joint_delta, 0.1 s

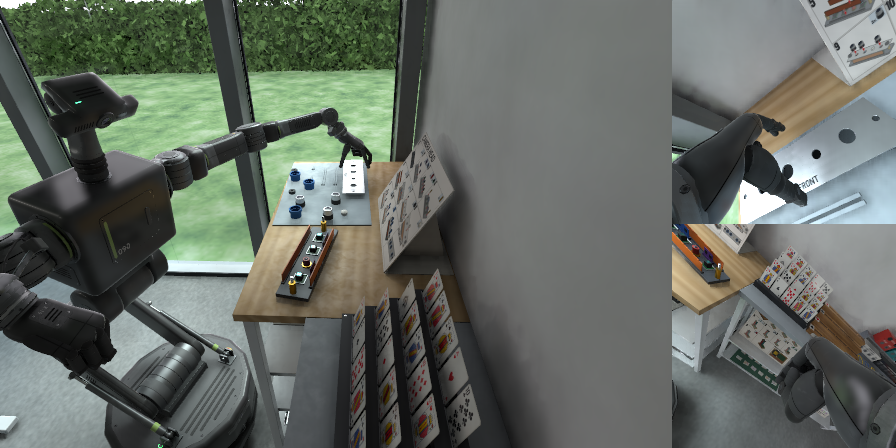R joints 117 94 -74 137 -82 80 -152, 343 -306 167, 0 0 -100, 94 33 0, 0, tips 21 44 80, 17 48 125, 6 43 74, -10 40 66, -22 39 59. L joints 95 80 -74 41 95 -63 -25, 458 765 71, 0 0 -100, -96 -30 0, 96, tips 15 9 124, 24 -103 125, 6 -103 125, -10 -41 66, -21 -39 60. Torso joints 183. Base. Camera 837 -506 654, -29 78 -55, 94 33 -3

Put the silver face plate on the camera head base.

Rt500500500i500500500m500500500r500500500l500500500 L496509500514502502505500t500501499i500500500m500500500r500500499l499500500 B500500500
